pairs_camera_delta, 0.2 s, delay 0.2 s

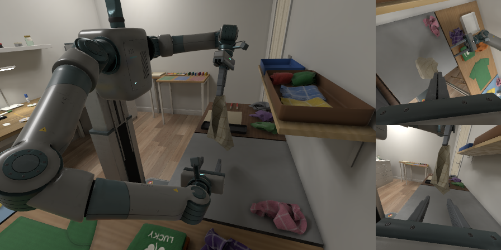R 86 140 680, 28 -21 94, 96 8 -27, 56. L 142 -140 793, -14 99 7, -56 -2 -83, 2. Camera 1377, -5 -89 -46

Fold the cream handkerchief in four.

R: position x=+0 y=+0 z=+0 rotation rx=-0.1 ry=-0.1 rz=+0.0 | L: position x=+0 y=+0 z=+1 rotation rx=-3.6 ry=-13.2 rz=-1.5 grip=-2
